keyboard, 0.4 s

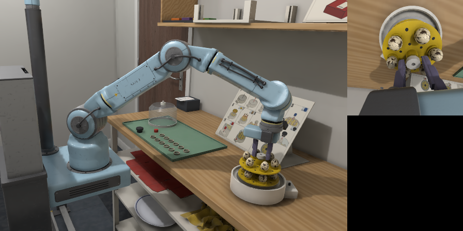R 313 376 815, -1 100 0, -84 -1 54, 33. Base. Camera 514, 1 30 96, 100 -4 0

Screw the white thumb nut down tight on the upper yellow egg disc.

> d1 r1 w14 q49
